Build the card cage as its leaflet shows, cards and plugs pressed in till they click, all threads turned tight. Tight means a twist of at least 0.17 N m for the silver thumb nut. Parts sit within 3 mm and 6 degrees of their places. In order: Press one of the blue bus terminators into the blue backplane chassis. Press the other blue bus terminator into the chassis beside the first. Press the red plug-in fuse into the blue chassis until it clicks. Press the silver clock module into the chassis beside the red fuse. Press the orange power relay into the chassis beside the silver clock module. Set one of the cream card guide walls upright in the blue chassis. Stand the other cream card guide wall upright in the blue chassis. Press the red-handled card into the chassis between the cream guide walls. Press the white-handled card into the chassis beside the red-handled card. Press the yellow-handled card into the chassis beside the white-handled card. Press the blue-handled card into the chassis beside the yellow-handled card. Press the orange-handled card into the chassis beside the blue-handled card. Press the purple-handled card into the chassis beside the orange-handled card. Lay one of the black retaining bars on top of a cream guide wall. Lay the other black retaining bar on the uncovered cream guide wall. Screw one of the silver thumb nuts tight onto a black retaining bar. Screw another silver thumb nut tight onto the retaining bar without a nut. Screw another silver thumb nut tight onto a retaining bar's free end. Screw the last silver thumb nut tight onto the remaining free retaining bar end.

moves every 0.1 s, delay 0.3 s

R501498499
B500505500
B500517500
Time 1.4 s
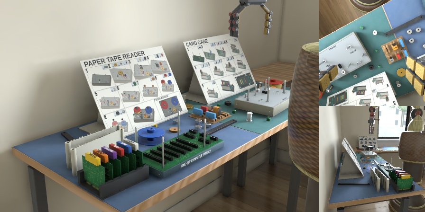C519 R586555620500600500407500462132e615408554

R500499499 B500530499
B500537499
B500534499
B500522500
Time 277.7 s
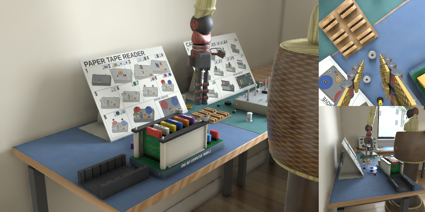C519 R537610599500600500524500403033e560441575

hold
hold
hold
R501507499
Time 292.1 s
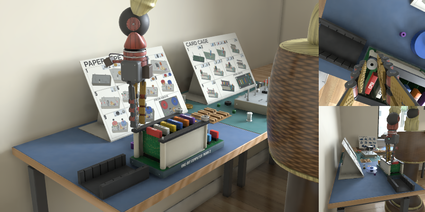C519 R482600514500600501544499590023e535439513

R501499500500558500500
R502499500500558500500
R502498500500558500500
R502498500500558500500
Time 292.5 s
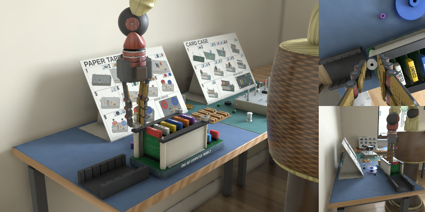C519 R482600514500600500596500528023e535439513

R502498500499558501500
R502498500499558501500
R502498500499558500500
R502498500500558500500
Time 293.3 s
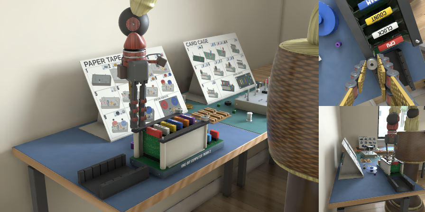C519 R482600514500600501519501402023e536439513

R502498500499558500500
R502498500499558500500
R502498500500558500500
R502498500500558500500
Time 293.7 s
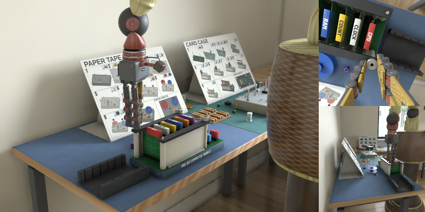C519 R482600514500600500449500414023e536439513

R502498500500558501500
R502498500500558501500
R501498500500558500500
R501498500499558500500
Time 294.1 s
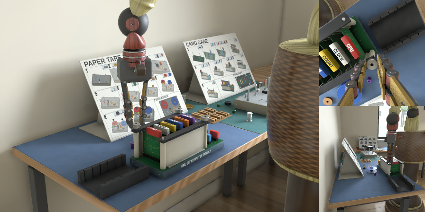C519 R482600514500600500400500491023e536439513

R502498500499558501500
R502498500500558501500
R501498500500558500500
R501498500500545500500
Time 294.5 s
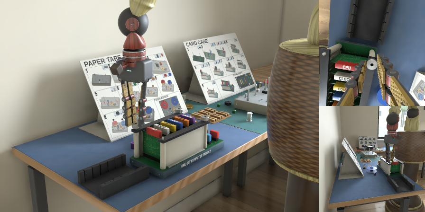C519 R482600514500600500426500568023e536439513

R501498500500523500500
hold
hold
hold
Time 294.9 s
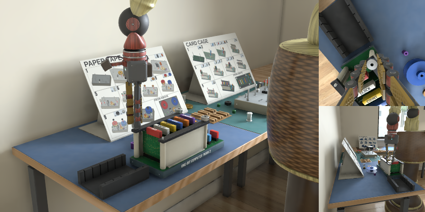C519 R482600514500600500479500598023e536439513

hold
hold
R502498500
R502497500
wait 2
R502497500500500500510
R502497500500500500507
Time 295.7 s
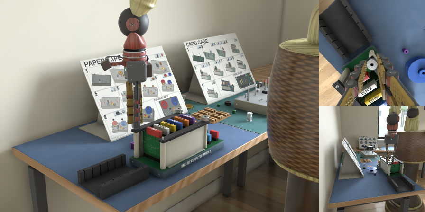C519 R482600514500600500479500598023e536439513

hold
hold
hold
hold
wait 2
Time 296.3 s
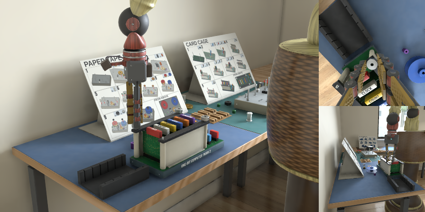C519 R482599514500600500479500598029e536439513

R501499500500488500500
R501499500500466500500
R502498500500449500500
R502498500500443500500
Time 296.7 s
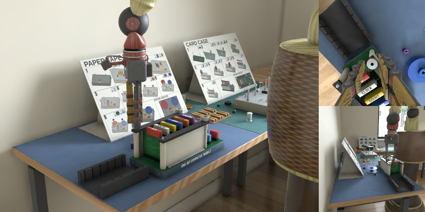C519 R482600514500600500473500596030e536439513

R501498501500442500500
R501498501500442500500
R501498500500442500500
R502498500500442500500
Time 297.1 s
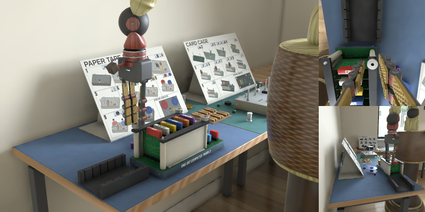C519 R482600514500600500414500550030e536439513

R501498500500442500500
R501498500500442500500
R501498500500442500500
R502499500500442500500
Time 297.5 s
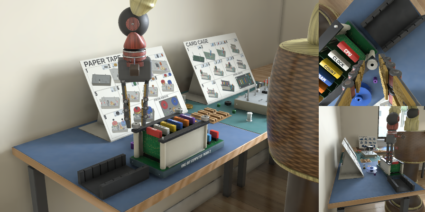C519 R482599514500600500405500470030e536439513

R501498501500442500500
R501498501500442500500
R501498500500442500500
R502499500500442500500
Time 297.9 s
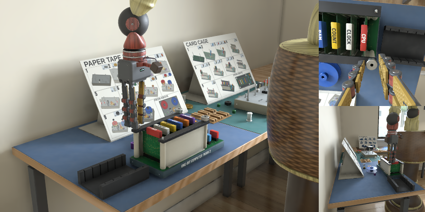C519 R482600514500600500458500409030e536439513

R501498500500442501500
R501498500500442501500
R501498500501442500500
R502498500501442500500
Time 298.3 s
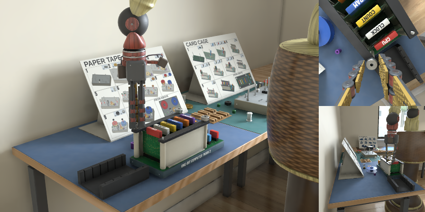C519 R482600514500600500540500408030e536439513

R501498500500443500500
R502498500500443500500
R502498500500442500500
R502498500500442500500
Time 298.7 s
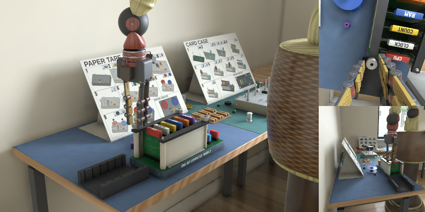C519 R482600514500600500594500467030e536439513

R501498500500442500500
R501499500500442501500
R501499500500442501490
R502498500500442500500
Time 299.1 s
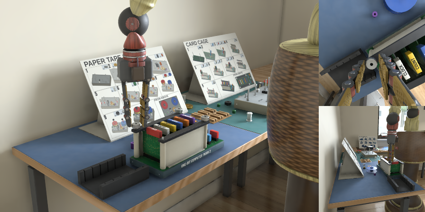C519 R482599514501600500588500548030e536439513

R501497500501455500500
R501498500500477500500
R501498500500506500500
R501498501500534500500
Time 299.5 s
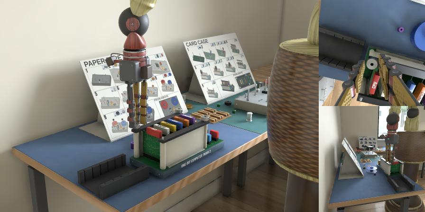C519 R482600514500600500529500596030e536439513

R501498500500551501500
R502498500500557501500
R502498500500558500496
R502498500499558500500
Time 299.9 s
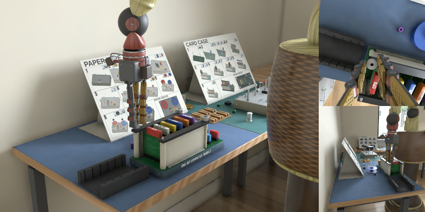C519 R482600514500600500553500585023e536439513

R502498500499558500500
R502498500500558500500
R502498500500558500500
R502498500499558500500
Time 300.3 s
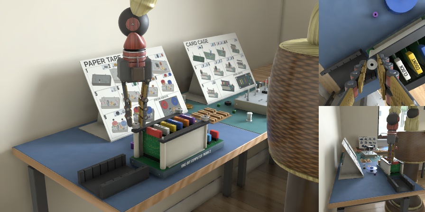C519 R482600514500600500598500519023e536439513

R502498500499558500500
R502498500500558500500
R502498500500558500500
R502498500499558500500
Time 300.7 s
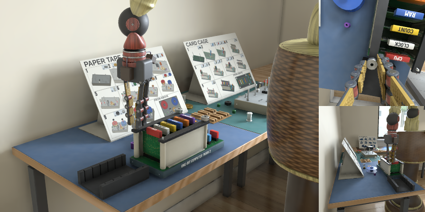C519 R482600514500600500573500432023e537439513

R502498500499558500500
R502498500499558500500
R502498500500558500500
R502498500500558500500
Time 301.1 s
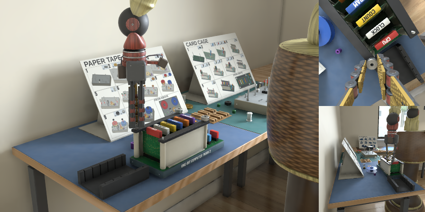C519 R482600514500600500499500400023e537440513

R502498500499558500500
R502498500499558501500
R502498500500558501500
R502498499500558500500
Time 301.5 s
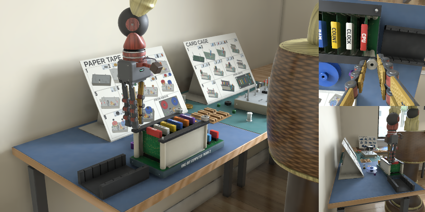C519 R482600514500600501432501426023e537440513

R502498500499558500500
R502498500499558500500
R502498500500558500500
R502498500500557500500
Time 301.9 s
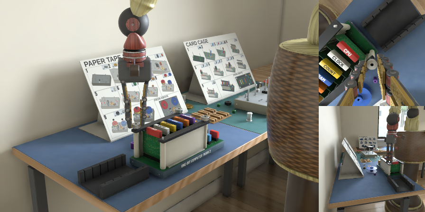C519 R482600514500600500400500501023e537440513

R502498500500558500500
R502498500500558500500
R502498500500545500500
R502498500500523500500
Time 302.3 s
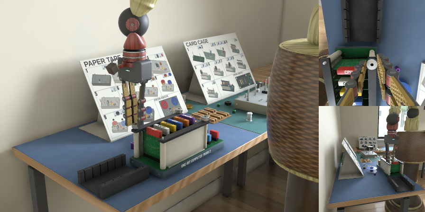C519 R482600514500600500441500581023e537440513

R502498500500507500500
hold
hold
R502498500500500500510
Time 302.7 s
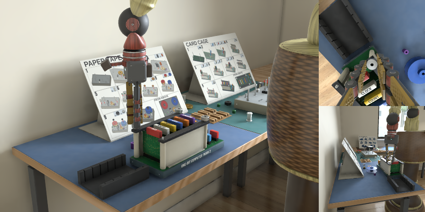C519 R482600514500600500479500598023e537440513

R502498500500500500507
hold
hold
hold
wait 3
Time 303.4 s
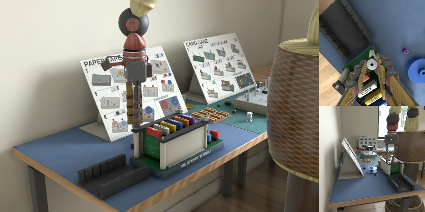C519 R482600514500600500479500598027e537440513

R501498500500487500500
R501498500500465500500
R501498500500449500500
R501498500500443500500
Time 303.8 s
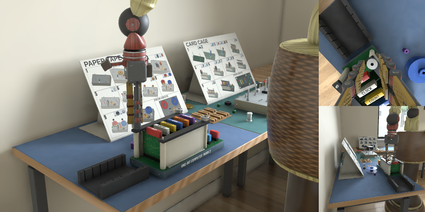C519 R482600514500600500473500596030e537440513

R502498500500442500500
R502498501500442500500
R501498501500442500500
R501498500500442500500
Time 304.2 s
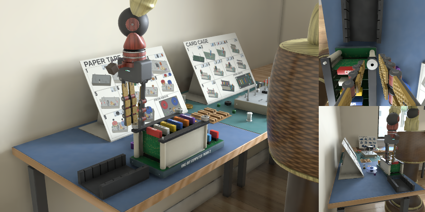C519 R482600514500600500419500559030e537440513

R501498500500443500500
R502498500500443500500
R501498500500442500500
R501499500500442500500
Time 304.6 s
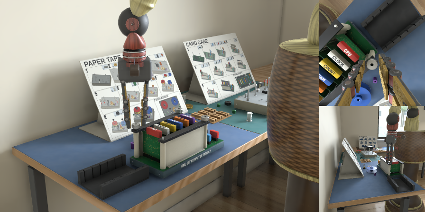C519 R482600514500600500405500470030e537440513

R501499500500442500500
R501498501500442500500
R501498501500442501500
R501498500500442501500
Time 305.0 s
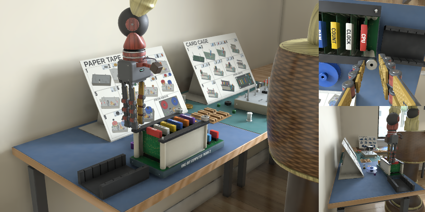C519 R482600514500600500458500409030e537440513

R502498500501442500500
R501498500501442500500
R501498500500443500500
R501498500500443500500
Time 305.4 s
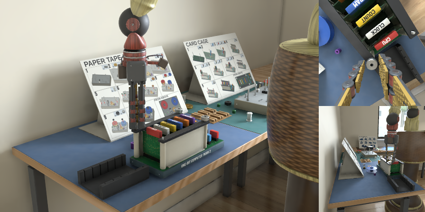C519 R482600514500600500530500405030e537440513

R501498500500442500500
R502498500500442500500
R502498500500442500500
R502498500501442500500
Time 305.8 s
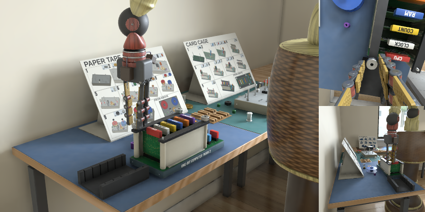C519 R482600514500600500594500467030e537440513

R501498500501442500500
R501498500500442500500
R501498500500442500490
R502499500500443500500
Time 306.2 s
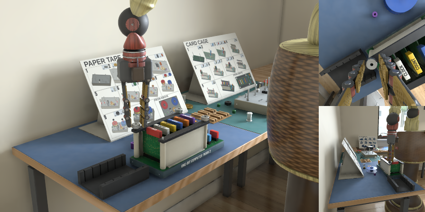C519 R482600514500600501588499548030e537440513

R502498500500455500500
R502498500500477500500
R501498500500506501500
R501498500500534501500
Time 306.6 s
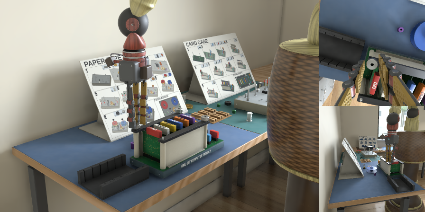C519 R482600514500600501535499594029e537440513

R501498500499551500500
R501498500499557500496
R501498500500558500500
R502498500500558500500
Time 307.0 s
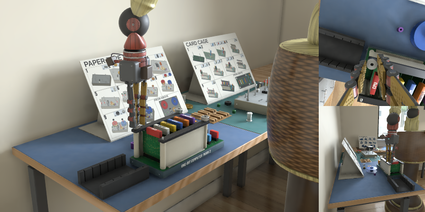C519 R482600514500600500561500579023e537440513

R502498500500558500500
R502498500499558500500
R502498500499558501500
R502498500500558500500
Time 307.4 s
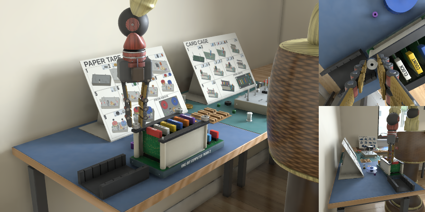C519 R482600514500600500600500508023e537440513

R502498500500558500500
R502498500500558500500
R502498500499558500500
R502499500499558500500
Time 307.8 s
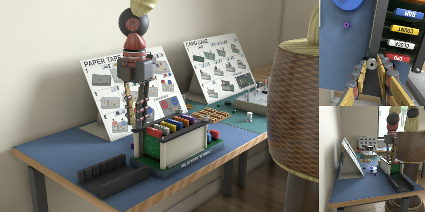C519 R482600514500600501573500431023e537440513

R502498500499558500500
R502498500500558500500
R502498500500558500500
R502498500499558500500
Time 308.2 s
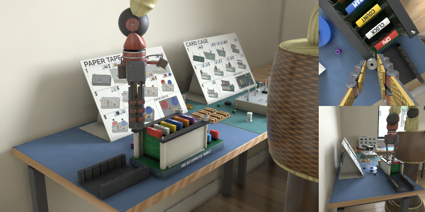C519 R482600514500600500498500400023e537440513

R502498500499558501500
R502498500500558501500
R502498499500558500500
R502498499499558500500
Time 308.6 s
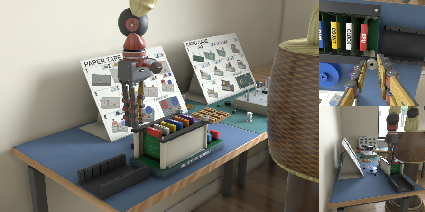C519 R482600514500600500425500434023e537440513

R502498500499558500500
R502498500500558501500
R502498500500558500500
R502498500500557500500
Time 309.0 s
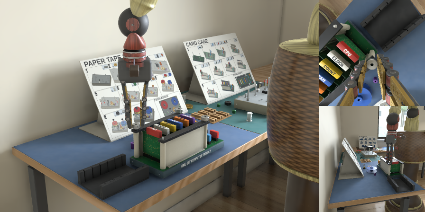C519 R482600514500600500400500501023e537440513

R502498500499557500500
R502498500500558501500
R502498500500546500500
R502498500500524500500
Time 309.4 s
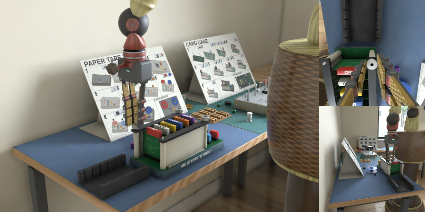C519 R482600514500600500441500581023e537440513

hold
hold
hold
R502498500500499500510
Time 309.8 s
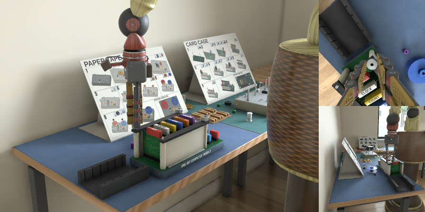C519 R482600514500600500480500598023e537440513

R502498500500499500507
hold
hold
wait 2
R500499500500488500500
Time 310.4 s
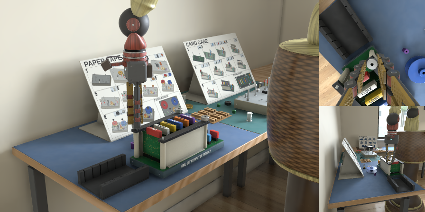C519 R483600514500600500479500598030e537440513

R501499500500466500500
R501498500500449500500
R502498500500443500500
R502498501500442500500
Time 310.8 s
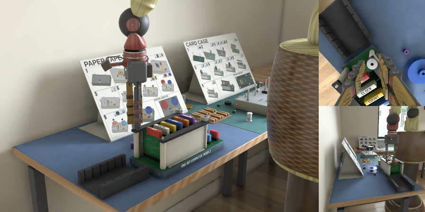C519 R482600514500600500467500595030e537440513

R502498501500442500500
R501498500500442500500
R501498500500442500500
R501498500500442500500
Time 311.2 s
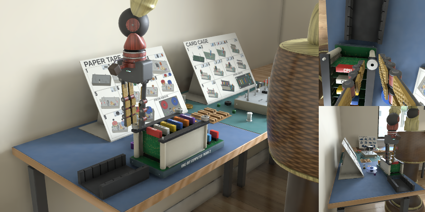C519 R482600514500600500409500541030e537440513

R502498500500442500500
R502498500500443500500
R502498500500443500500
R501498501501442500500
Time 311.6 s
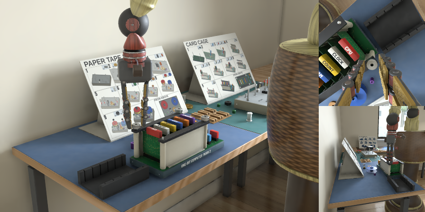C519 R482600514500600500408500460030e537440513

R501498501501442501500
R501498500500442500500
R501498500500442500500
R501498500500455500500
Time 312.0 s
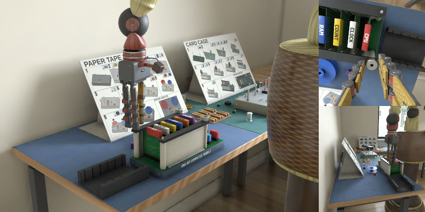C519 R482600514500600501468501405030e537440513

R502499500500477500500
hold
hold
R501498500500500500470
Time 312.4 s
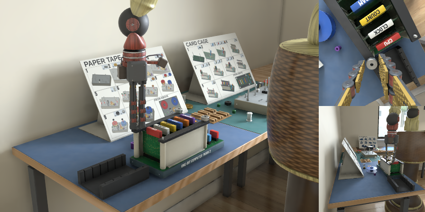C519 R482600514500600500537500407030e537440513

hold
hold
hold
hold
hold
